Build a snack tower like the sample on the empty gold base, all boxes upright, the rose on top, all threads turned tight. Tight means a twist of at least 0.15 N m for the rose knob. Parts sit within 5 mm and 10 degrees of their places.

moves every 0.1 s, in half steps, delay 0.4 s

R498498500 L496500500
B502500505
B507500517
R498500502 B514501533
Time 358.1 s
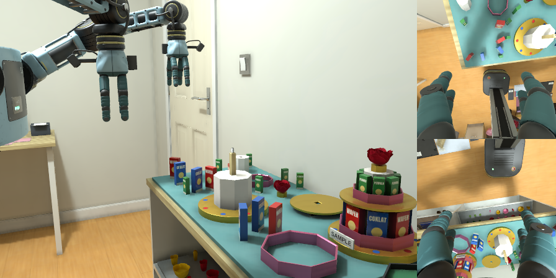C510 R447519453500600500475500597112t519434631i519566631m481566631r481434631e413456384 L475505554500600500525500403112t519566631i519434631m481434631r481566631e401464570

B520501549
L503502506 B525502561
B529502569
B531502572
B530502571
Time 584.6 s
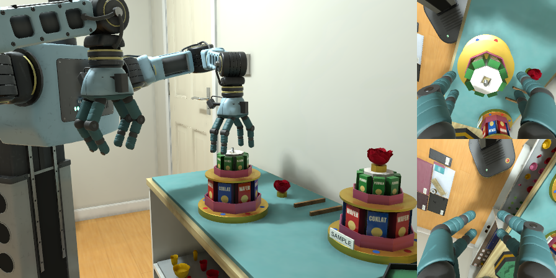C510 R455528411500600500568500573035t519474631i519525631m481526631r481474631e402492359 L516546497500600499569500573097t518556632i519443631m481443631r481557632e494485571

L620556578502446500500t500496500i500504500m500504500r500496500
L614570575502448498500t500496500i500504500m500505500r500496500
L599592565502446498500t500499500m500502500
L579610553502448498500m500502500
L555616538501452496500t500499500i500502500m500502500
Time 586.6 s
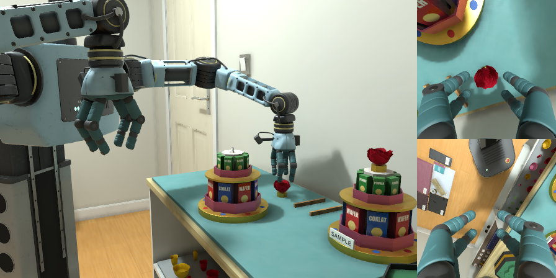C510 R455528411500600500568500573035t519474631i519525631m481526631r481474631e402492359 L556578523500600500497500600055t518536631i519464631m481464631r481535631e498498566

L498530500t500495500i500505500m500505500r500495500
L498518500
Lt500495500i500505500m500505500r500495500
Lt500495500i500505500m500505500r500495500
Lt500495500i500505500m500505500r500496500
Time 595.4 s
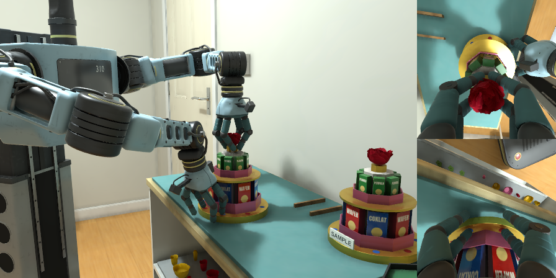C510 R497588478520596521429500570054t519465631i519535631m481535631r481466631e453518400 L515548497500600501408500460004t519510630i519489629m481489630r481510629e495489570

L498502500500658500500i500508497r500493497e500502500
L498502500500626500500t499500499i500501499m500504498r500499499
L498502500500590500500t499512501i500489501m500490500r500511501
Rr500497500 L498502500500550500500t499520501i500481502m500481501r500520502
Lt500520501i500480502m500480501r500520502
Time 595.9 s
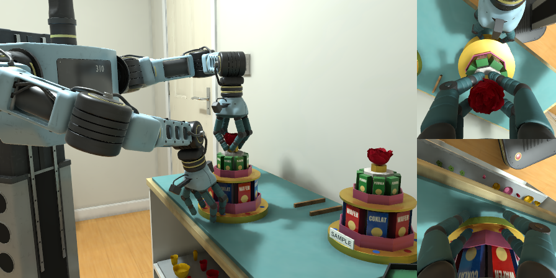C510 R497588478521596521429500570054t519465631i519535631m481535631r481465631e453518400 L515548497501600500431501573004t519510630i519489629m481489630r481510629e495490570

Rm500501501r500497501 Lt500511500i500487501m500487501r500513501
Li500494500m500494500
Lr500502500
hold
Rm500502500 Lt500502500i500498500m500498500r500502500
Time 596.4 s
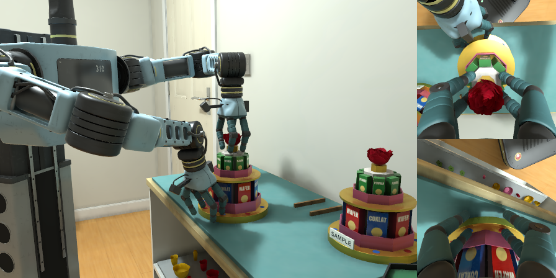C510 R497588479521596521429500570054t519465631i519535631m481535631r481465631e453518400 L515548497501600499465501594044t519531631i519470631m481471631r481529631e495490571

hold
Rr500497500 L498492500
L498480500
L498468498t500498500i500504500m500504500r500496500
L498458498t500494499i500509498m500509498r500490498
L498462498t500498500i500503500m500503500r500497500
L498474498i500498500m500498500r500502500
Rm500502500 Li500496501
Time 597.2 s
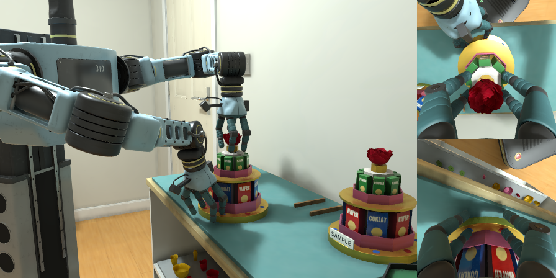C510 R497588479521596521428500570054t519465631i519535631m481535631r481465631e453518400 L515547497501600499465501594050t518533631i519467631m481467631r481533631e495490571

hold
hold
hold
L498500500500450500500
L498500500500402500500
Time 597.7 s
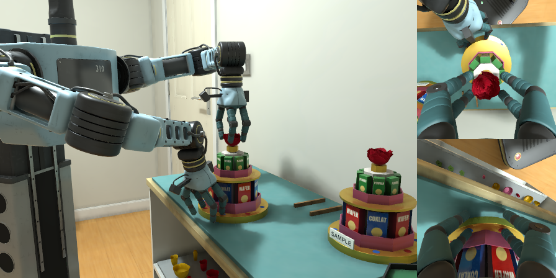C510 R497588479520596521428500570054t519465631i519535631m481535631r481465631e453518400 L515541497501600499465501594044t518531631i519470631m481470631r481530631e495488571

L498500500502360500500e501490494
L498498498502346500500
L498498498500340500500
L498498498500340500500
L498498500500340498500e500490496
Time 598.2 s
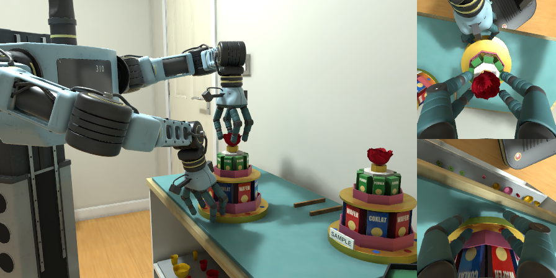C510 R497588479520596521428500570054t519465631i519535631m481535631r481465631e453518400 L515541497501600500431500573046t518531631i519469631m481469631r481531631e495488570

L498498500500340498500
L498500498500340500500
L498500498500338500500
L498500498500338500500e500490496
L498498498500338500500
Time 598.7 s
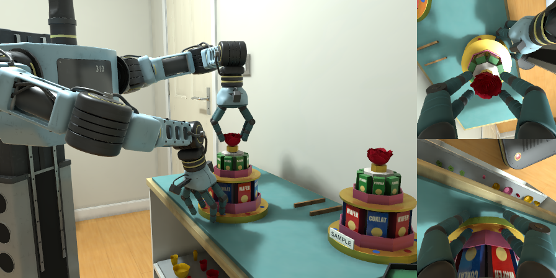C510 R497588479520596521428500570054t519465631i519535631m481535631r481465631e453518400 L515541497500600501402500482046t518531631i519469631m481469631r481531631e495487570

L498498500500340500500
L498498500500340500500
L498500500502340500500e498490500
Rr500496500 L498500498502340500500
L498500498502340500500
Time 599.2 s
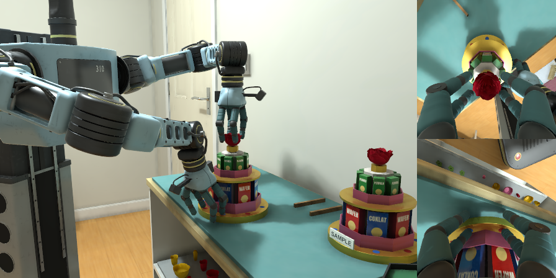C510 R497588479520596521428500570054t519465631i519535631m481535631r481465631e453518400 L515541497499600500474500404046t518531631i519469631m481469631r481531631e494485570

Rm500503500 L498498498500340500500e498488498
R498502498r500496501 L498498498500340500500
L498498498500338500500
L498500500500338500500
Rm500499500 L498500498500338500500e498488496
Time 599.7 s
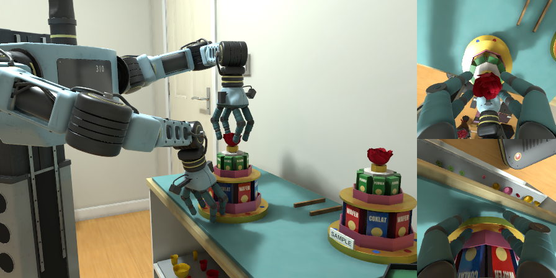C510 R497588479520596521428500570054t519465631i519535631m481535631r481465631e453518400 L515541497499600500575501433046t518531631i519469631m481469631r481531631e494483570

L498500498500340500500
Rm500498500 L498498498502340500500
L498498498500340500500
L498498500500346500500e498488496
L498500500500376500500
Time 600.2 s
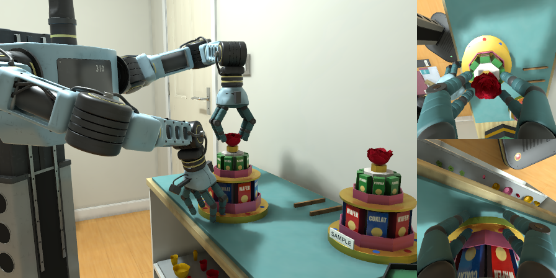C510 R497588479520596521428500570054t519465631i519535631m481537631r481464631e453518400 L515541497500600499592501538046t518531631i519469631m481469631r481531631e493482570

Rr500497500 L498498498500412500500t500494500i500506500m500506500r500494500
L498500498500450500500t500499500i500502500m500502500r500498500
Lt500496500i500508499m500507499r500492499
Rm500499500 Lt500495500i500505500m500505500r500495500
Rr500498501 Lt500495500i500505500
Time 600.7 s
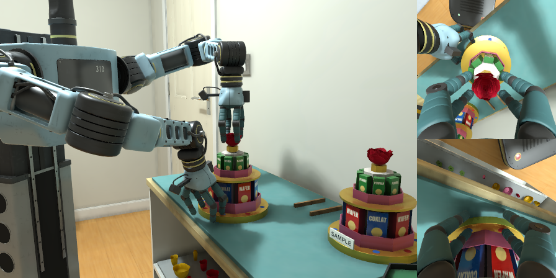C510 R497588479520596521428500570054t519465631i519535631m481536631r481464631e453518400 L515541497501600499511500599043t518529631i519470631m481470631r481530631e492479570

Lt500495500i500499500m500499500r500499500
Lt501500500i500501500m500501500
Lt500497500i500507499m500506499r500494499
L498498498500508500500t500497499i500509498m500508498r500492498
L498498498500550500500
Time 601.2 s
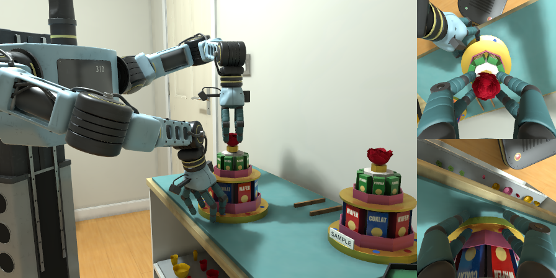C510 R497588479520596521428500570054t519465631i519535631m481536631r481465631e453518400 L515541497501600499500501600032t518523631i519475631m481475631r481525631e492479570

L498498500500598500500
L498498500500636500500m500506499e502508502
L498498500500654500500t500497499i500507498m500507499r500492498
Rr500498500 L498498498500660500500
L498498498500662500500
L498498500500662500500e504508498
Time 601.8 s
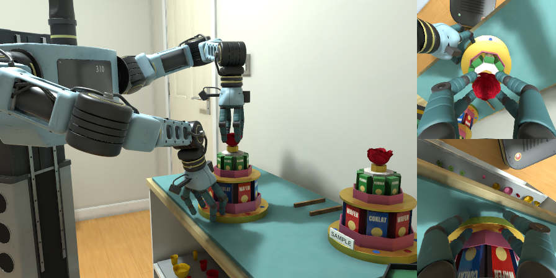C510 R497588479521596521428500570054t519465631i519535631m481535631r481465631e453518400 L515541497500600499540501591029t519522631i519477631m481476630r481523631e493480570

L498498500500662500500
L496498499500660500500
L496498499500660500500
L496498500500660498500e503506496
L496498500500662498500
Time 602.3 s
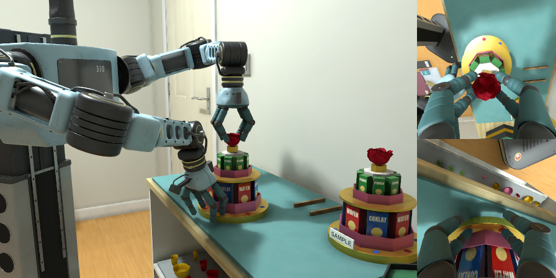C510 R497588479520596521428500570054t519465631i519535631m481535631r481465631e453518400 L516541497499600499599501515028t519522630i519477631m481477631r481523631e493482570

L496498500500662500500
L496498500500662500500
Rr500497500 L498498498500662500500e503506496
L496498499500662500500
L496498500500662500500
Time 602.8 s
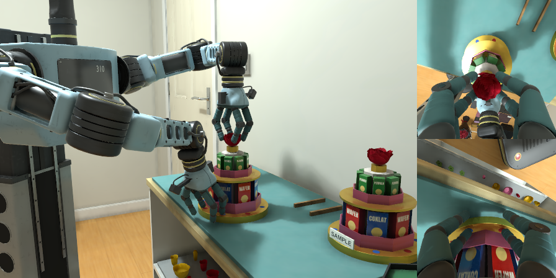C510 R497588479520596521428500570054t519465631i519535631m481535631r481465631e453518400 L516541497499600500557500418028t519522630i519478631m481477631r481524631e494483570

L496498500500660500500
L496498500500660500500e502502498
L496498500500660500500
L496498500500662500500
L496498500500662500500
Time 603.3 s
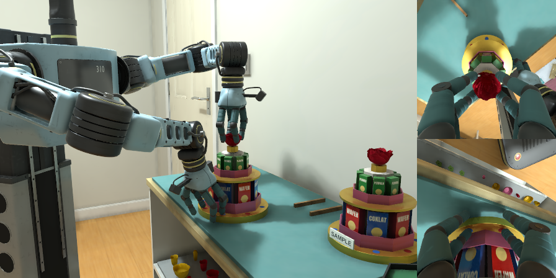C510 R497588479520596521428500570054t519465631i519535631m481535631r481465631e453518400 L516541497499600501451500413028t519522630i519478631m481478631r481524631e494485570

L496498500500662500500
Rr500498501 L496498500500662500500e500506502
L498498500500662500500
L498498500500656500500t500498500i500505499m500504499r500494499
L498498500500624500500t500499500i500502500m500501500r500498500
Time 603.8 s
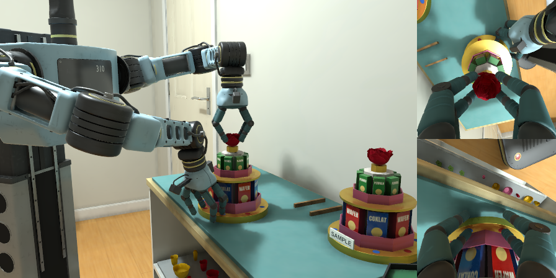C510 R497588479520596521428500570054t519465631i519535631m481535631r481465631e453518400 L515541497501600501401500517028t519522630i519477631m481478631r481523631e495487570

L498498500500588500500t500501500i500499500m500499500r500501500
L498498500500548500500t500504500i500497500m500497500r500503500
Lt500506500i500495500m500495500r500505500
Lt500508500i500493500m500492500r500507500
Lt499506500
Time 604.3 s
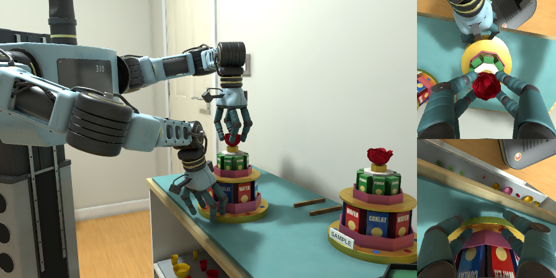C510 R497588479520596521428500570054t519465631i519535631m481535631r481465631e453518400 L515541497501600500458501591030t519522631i519476631m481476631r481524631e495489571

Li500497500m500497500
hold
L498498498500474500500
L498498498500426500500e500492498
L498498498500380500500
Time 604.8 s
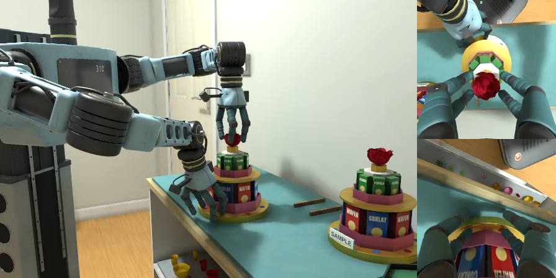C510 R497588479520596521428500570054t519465631i519535631m481535631r481465631e453518400 L515541497501600500467501594045t519530631i519469631m481469631r481530631e495489571

L498500498500352500500
L498498498500344500500e500490498
Rr500498500 L498500500500340500500
L498498500500340500500
L498498498500338500500e500488496
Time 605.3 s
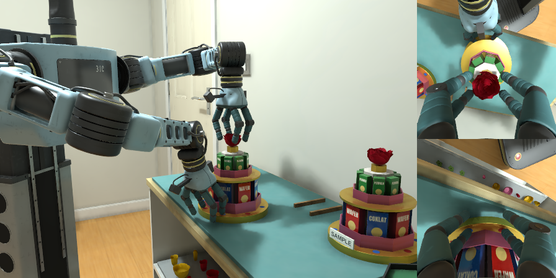C510 R497588479521596521428500570054t519465631i519535631m481535631r481465631e453518400 L515541497501600500432501573046t518531631i519469631m481469631r481531631e495488570

L498498498500340500500
L498500498500340500500
L498498498500340500500
L498500498502338500500
L498498498502338500500e500490498
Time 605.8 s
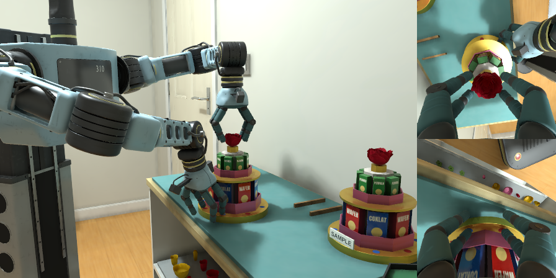C510 R497588479520596521428500570054t519465631i519535631m481535631r481465631e453518400 L516541497500600500404500472046t518531631i519469631m481469631r481531631e495487570

L498500498502338500500
L498498498500340498500
L498498500500340500500e496488500
L498498500500340500500
L498498500500338500500
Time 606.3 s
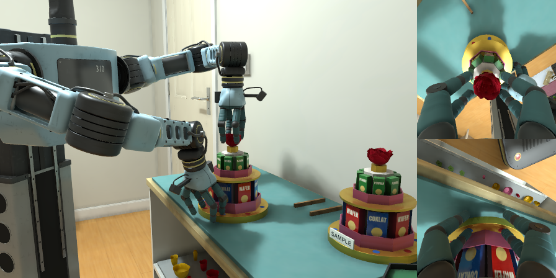C510 R497588479520596521428500570054t519465631i519535631m481535631r481465631e453518400 L516541497499600501495500400046t518531631i519469631m481469631r481531631e494485570

L498498498500338500500
L496500499502338500500
L496500499502338500500e498488498
L498500498502340500500
L498498498500340500500
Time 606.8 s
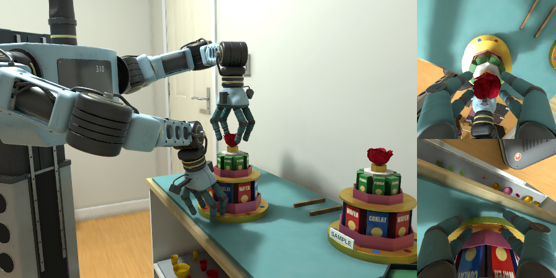C510 R497588479520596521428500570054t519465631i519535631m481535631r481465631e453518400 L516541497499600499581500442046t518531631i519469631m481469631r481531631e494483570

L498498498500340500500
L498498498500338500500e498486498
L498498500500338500500
Rm500501501r500499501 L498500500500358500500
L498498498500392500500
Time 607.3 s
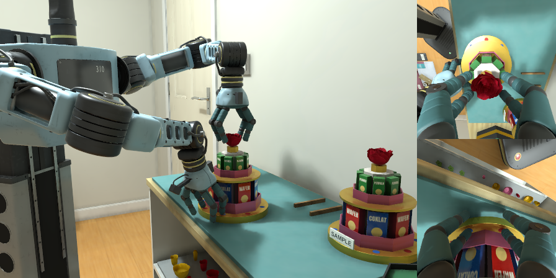C510 R497588479520596521428500570054t519465631i519535631m481535631r481465631e453518400 L515541497500600499588500548046t518531631i519469631m481469631r481531631e493481570

L498500498500434500500t500489501i500511500m500511500r500488500
L498500498500466500500t500498500i500504499m500504499r500496499
Lt500495499i500510498m500509498r500491498
Lt500495500i500505500m500505500r500495500
Lt500496501i500499501m500501501r500496501
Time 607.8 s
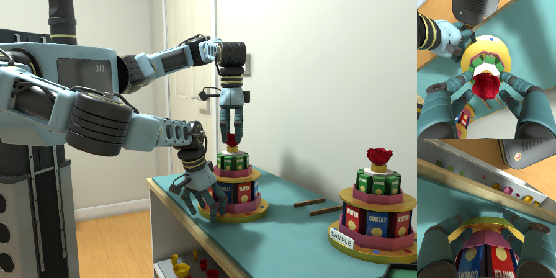C510 R497588479520596521428500570054t519465631i519535631m481535632r481465631e453518400 L515541497500600499510500599045t518531631i519469631m481469631r481531631e493479570

Rm500500499r500498500 Lt500496501m500498501r500502501
L498498500t500499499i500505499m500504499r500496499
Lt500496498i500511497m500510497r500492497
L498498498500528500500t500498499i500510498m500509498r500493498
L498498498500574500500i500508498
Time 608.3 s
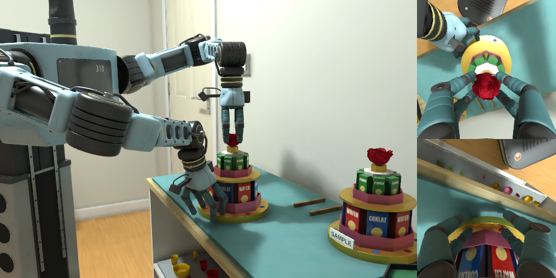C510 R497588479520596521428500570054t519465631i519535631m481535631r481465631e453518400 L515541497501600499501501600032t518522632i519475631m481475631r481524632e493479570

L498498500500620500500t500497499e502506500
Rr500498500 L498498500500646500500m500507498
L498498500500658500500i500508498r500493498
L498498500500660500500m500508498e502506500
L498498500500662500500
L498498498500662498500
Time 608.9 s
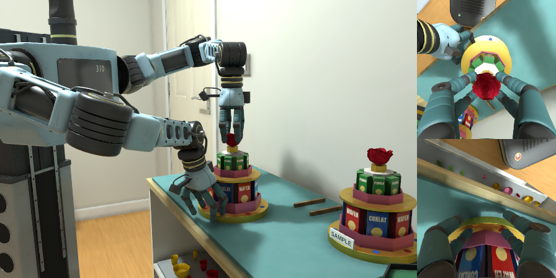C510 R497588479521596521428500570054t519465631i519535631m481535631r481465631e453518400 L515541497500600499531501595029t518522631i519477631m481477631r481523631e493480570

L496498499500662498500
L496498500500660500500
L498498500500660500500e504508498
L498498500500660500500
L498498498500662500500
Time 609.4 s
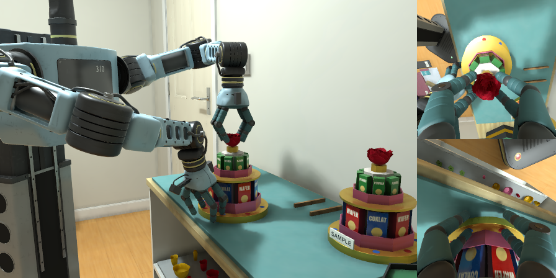C510 R497588479520596521428500570054t519465631i519535631m481535631r481465631e453518400 L516541497499600499600501504029t518522631i519477631m481477631r481523631e493482570

L498498498500662500500e503504496
L498498498500662500500
Rr500498501 L496498500500662500500
L496498500500660500500
L496498500500660500500e502506500
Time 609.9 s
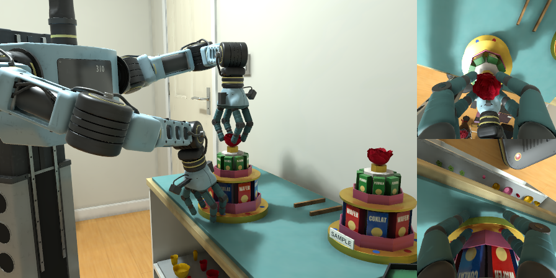C510 R497588479520596521428500570054t519465631i519535631m481535631r481465631e453518400 L516542497499600500557501418029t518523631i519478631m481478631r481524631e494484570

L496498499500660500500
L496498500500662500500
L496498500500662500500
L496498500500662500500e500504500
L496498500500662500500
